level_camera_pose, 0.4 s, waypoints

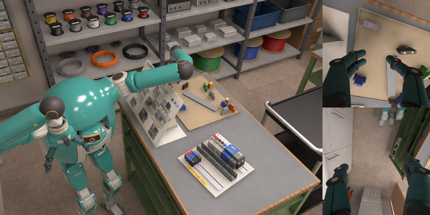R -309 830 650, 0 100 0, 74 0 67, 126, tips 0 -75 146, 12 74 147, -12 74 147. L 106 1124 1462, 0 100 1, 76 -1 64, 46, tips 0 32 146, 12 -31 147, -12 -31 147. Base. Camera 1215, 1 67 74, 100 -2 0
R423707412500600500574500567126t500500500i500500500m500500500 L526781615500600501576499564046t500500500i500500500m500500500 B500500500

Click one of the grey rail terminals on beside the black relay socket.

L514783624500600500576500564046m500501500
